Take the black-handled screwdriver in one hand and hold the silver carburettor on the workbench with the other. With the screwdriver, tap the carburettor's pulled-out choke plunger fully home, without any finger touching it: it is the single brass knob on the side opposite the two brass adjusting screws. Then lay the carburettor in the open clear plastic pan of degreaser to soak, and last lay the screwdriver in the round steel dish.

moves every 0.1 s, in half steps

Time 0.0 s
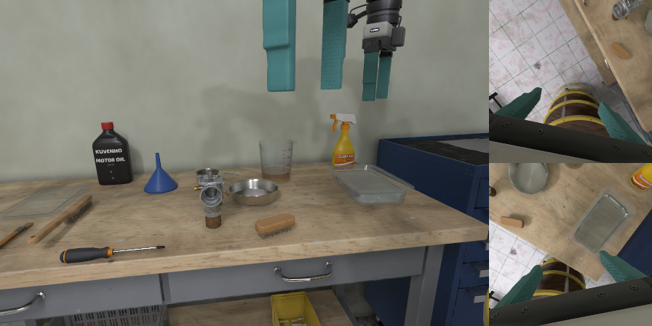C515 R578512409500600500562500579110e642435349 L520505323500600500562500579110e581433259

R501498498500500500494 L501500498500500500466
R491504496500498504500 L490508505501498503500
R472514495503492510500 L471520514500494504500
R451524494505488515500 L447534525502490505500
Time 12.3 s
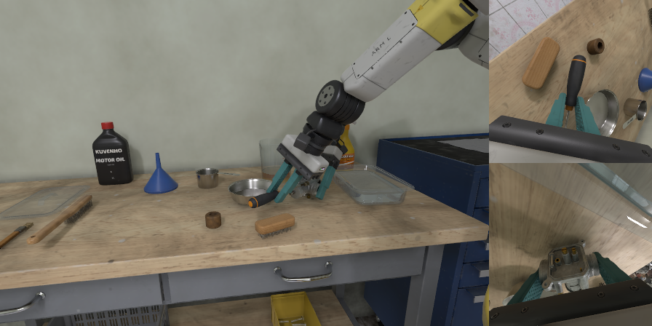C515 R543579432457582462567500425085e604475390 L517570405452584524445450567020e596462332

L469496469
L469496469
L481498478
hold
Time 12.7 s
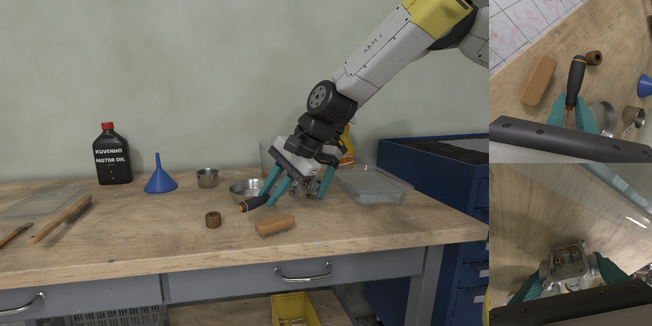C515 R543579432457582462567500425085e604475390 L512570401452585524445450567020e592460330

hold
L499498497
R500496496 L497494497
R503478499e494498493 L495480492
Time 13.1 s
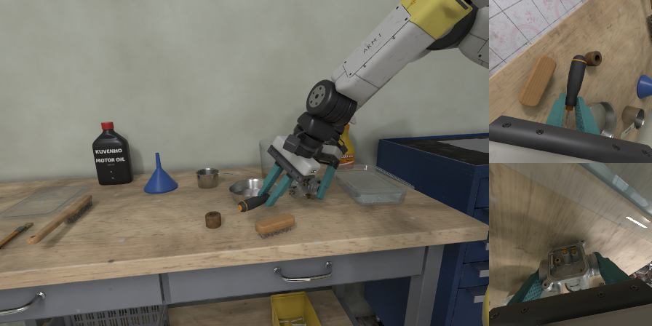C515 R543579432457582462567500425085e604474390 L512569400452585524445450567020e591460330

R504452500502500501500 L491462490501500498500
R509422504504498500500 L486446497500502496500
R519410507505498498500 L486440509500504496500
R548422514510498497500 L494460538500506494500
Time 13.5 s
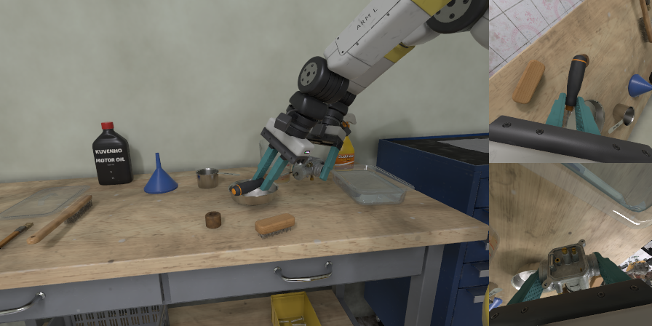C515 R547564434459584465567502426085e606468386 L509558402455586524445452568020e587456324

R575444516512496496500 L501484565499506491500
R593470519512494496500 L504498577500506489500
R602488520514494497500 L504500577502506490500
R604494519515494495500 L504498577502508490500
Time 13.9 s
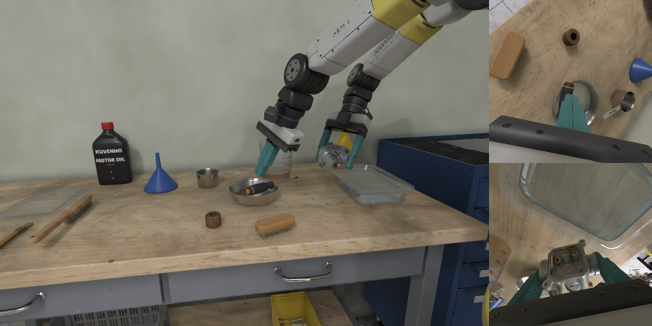C515 R564559438461588471570507429085e616459382 L510558417462589525444456570000e580463330

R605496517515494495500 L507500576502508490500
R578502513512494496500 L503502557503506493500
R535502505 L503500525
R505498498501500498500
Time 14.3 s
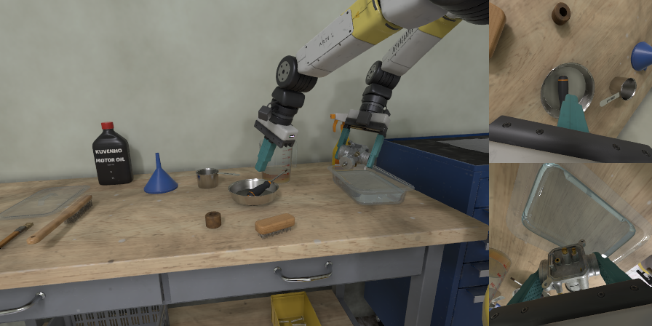C515 R580559441465591477573511432085e622455380 L511558429468591527445459572000e574472336

hold
L500498496
L501498498500500500533
L504504501502498494500
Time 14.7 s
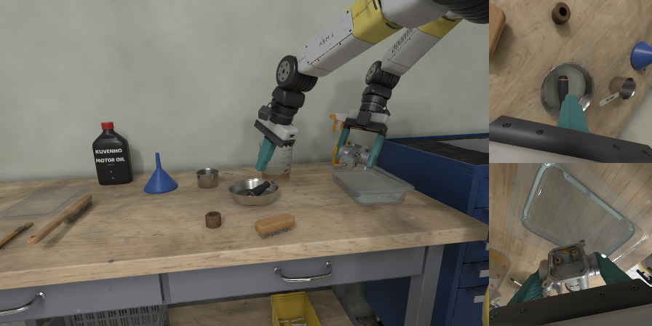C515 R580559441465591477572511432085e622455380 L511558429469591528445459572000e574472336

L507514505505496487500
L506522511509492478500
L509528516511490472500
L510534519512490470500
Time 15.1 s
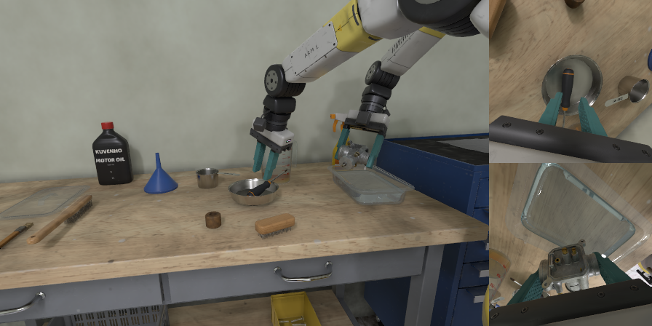C515 R580559441465591477572511432085e622455380 L512564433483593532433465566033e568476336

L512536520512492470500
L509534516509494476500
L505532515507496483500
L504530512
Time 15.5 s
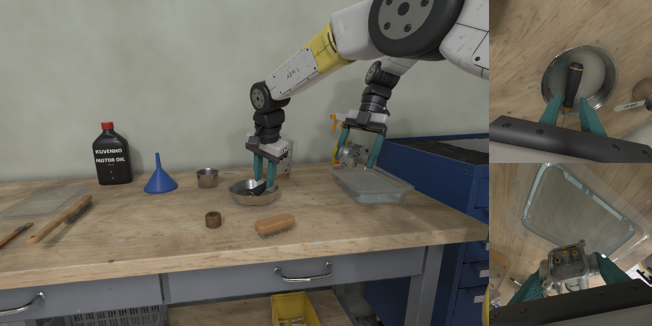C515 R580559441465591477572511432085e622455380 L514572437496593536426473561033e559483338

L501526509501498496500
L502520507
L499514502
L500506500
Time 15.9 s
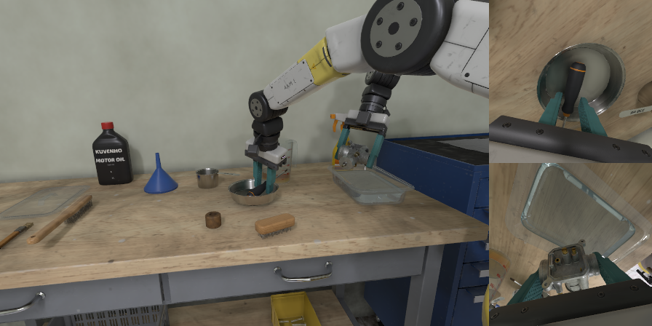C515 R580559441465591477572511432085e622455380 L514576439497593537425473561033e558488339

hold
hold
L501498496502500501467
hold
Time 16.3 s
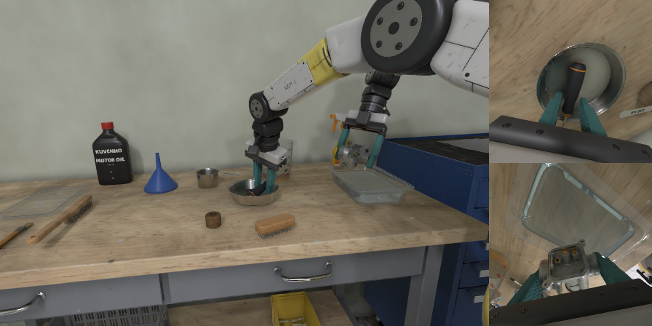C515 R580559441465591477572511432085e622455380 L514576439496593537425473560033e558488339

L501498496500500500500
hold
hold
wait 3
R523498502504498500500 L500484496
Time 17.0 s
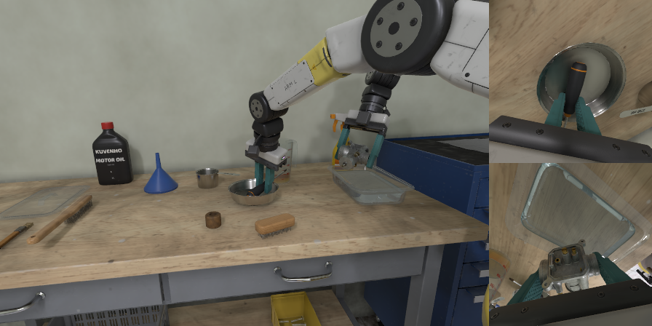C515 R580559441465591477572511432085e622455380 L514576439496593537425473561022e558488339

R543502506507496498500 L500466496502502501500
R549518506507498498500 L500448496503504503500
R538536506507498498500 L498442495502506505500
R523546502 L486448497505510510500
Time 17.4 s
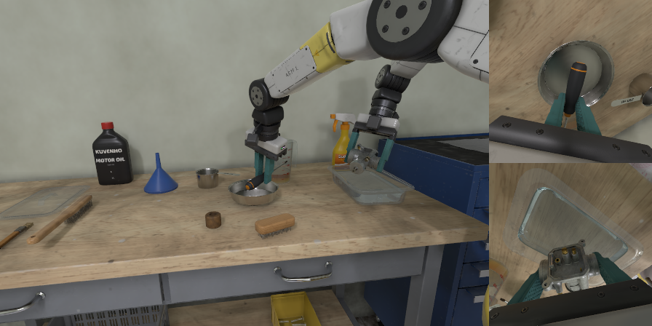C515 R589564443466592481574514434085e625455381 L513567439495592538427471562022e559483337

R507548498 L478462500509516514500
R501548498 L481476499509516514500
R501546498 L486484497506512511500
R501536496
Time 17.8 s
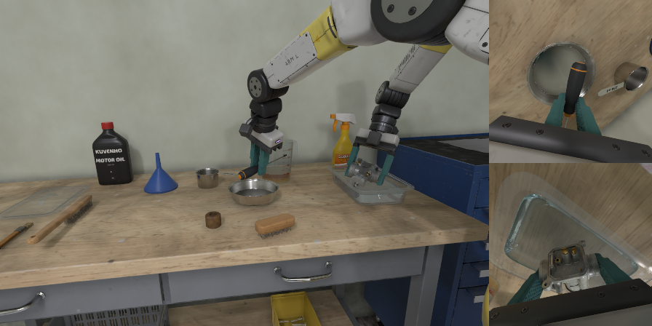C515 R590575443467592481574513434085e623459386 L510562439491590544437461567022e558479334

R501526496 L497496497
hold
R501502498
L501498496
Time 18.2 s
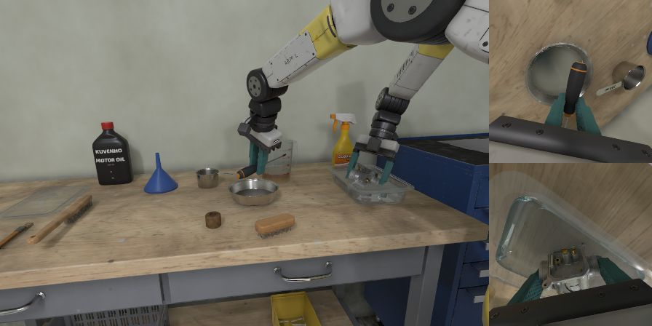C515 R590579443466592481574514434085e623461387 L509561439491589544438460568022e558479334

hold
R501496498
hold
hold
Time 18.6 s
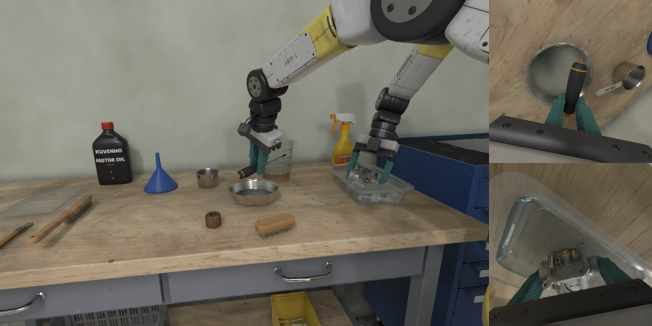C515 R590579443467592481574514434085e623461387 L509562439491589544438460568022e558479334

hold
hold
hold
hold
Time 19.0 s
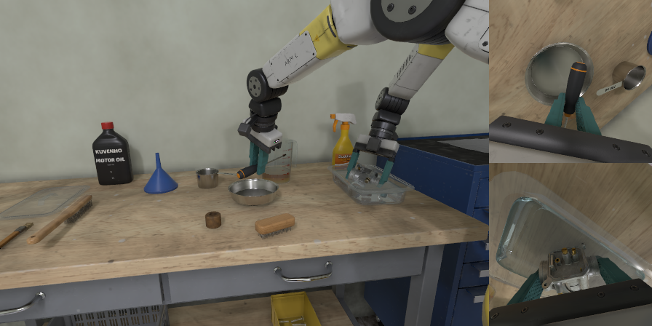C515 R590579443467592481574514434085e623461387 L509561439491589544438460568022e558479334

hold
R501496498500500500515
R501498498
hold
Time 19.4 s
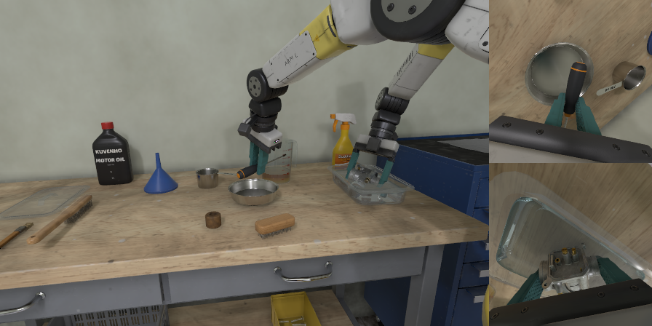C515 R590579443467592481574513434088e623461387 L509561439491589544438460568022e558479334

hold
hold
R500498496
hold
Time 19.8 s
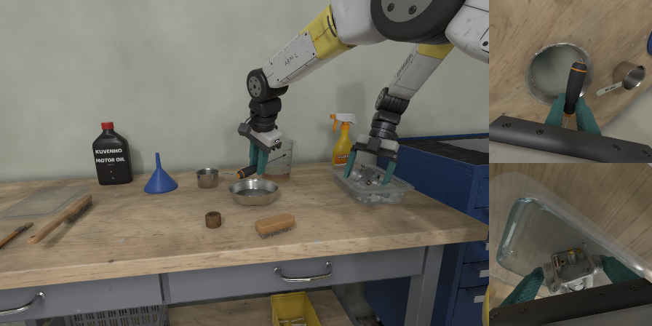C515 R590579443467592481574513434100e623461387 L509561439491589544438460568022e558479334

hold
hold
R501486498 L501506496
R503470499 L501522496
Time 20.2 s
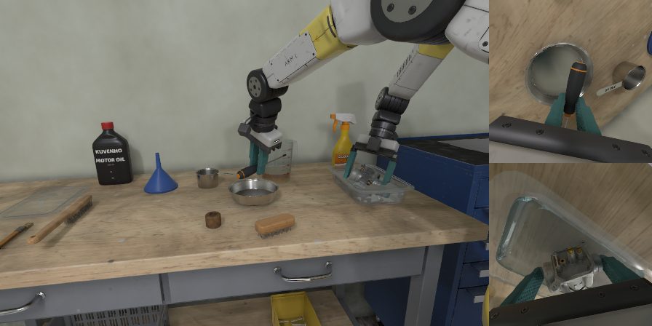C515 R590578443467592481574513434100e623460387 L509562439491589544438460568022e558479334

R504446500 L501536496
R506424500 L501544496
R511408500 L501544496
R515404500 L501538496
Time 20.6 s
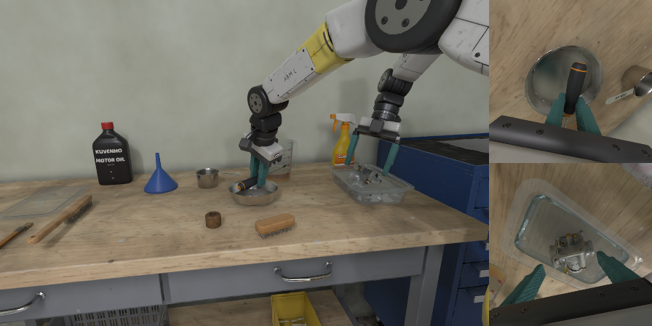C515 R591563444466592482574514434100e626454381 L509572439491589544438460568022e557482336

R523402501 L499526497
R532400502 L501518498
R532412502 L501510496
R524434499 L501502496
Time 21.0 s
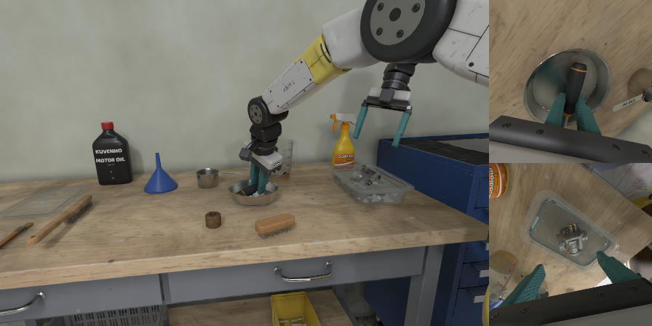C515 R597543445466592482574514434100e632448375 L509577439491589545438460568022e556485336

R513460499
R505484498
hold
hold
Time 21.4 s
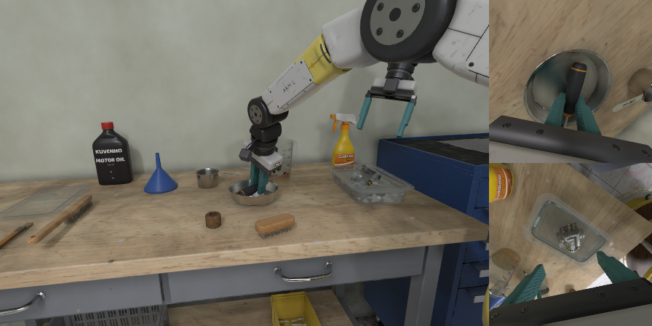C515 R599538445467592481574513434100e633447374 L509577439491589545438460568022e556485336

hold
hold
hold
hold
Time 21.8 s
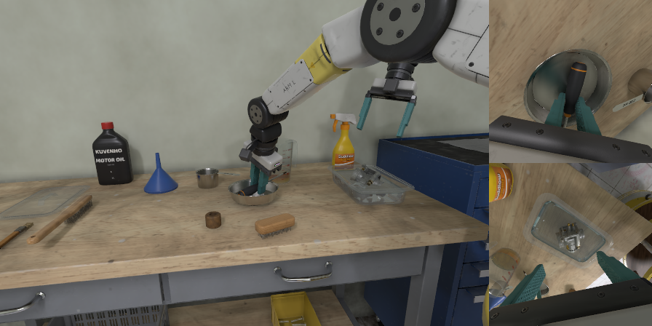C515 R599538445467592481574513434100e633447374 L509577439491589545438460568022e556485336

R500496496
hold
hold
hold
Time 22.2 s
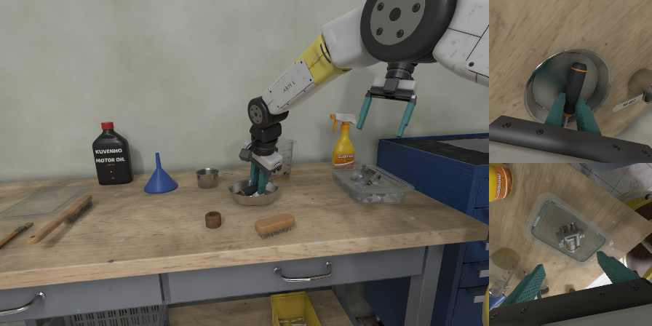C515 R599538444467592481574513434100e633447374 L509577439491589544438460568022e556485336

L501498496500500500512
hold
hold
L499498497
